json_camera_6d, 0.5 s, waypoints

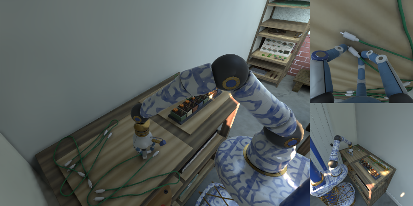R -50 236 772, 1 79 61, -76 40 -50, 26, tips 0 -47 146, 7 4 147, -7 4 147. Base. Camera 1537, -3 -78 -63
{"arm": {"position": [-0.050, 0.236, 0.772], "rotation": [0.644, 0.464, -0.608, -0.765, 0.401, -0.504], "gripper": 0.026, "thumb": [0.000, -0.047, 0.146], "index": [0.007, 0.004, 0.147], "middle": [-0.007, 0.004, 0.147]}, "base": [0.000, 0.000, 0.000]}

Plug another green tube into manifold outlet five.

{"arm": {"position": [-0.052, 0.236, 0.769], "rotation": [0.638, 0.565, -0.523, -0.703, 0.705, -0.096], "gripper": 0.025, "thumb": [0.000, -0.047, 0.146], "index": [0.007, 0.004, 0.147], "middle": [-0.007, 0.004, 0.147]}, "base": [0.000, 0.000, 0.000]}
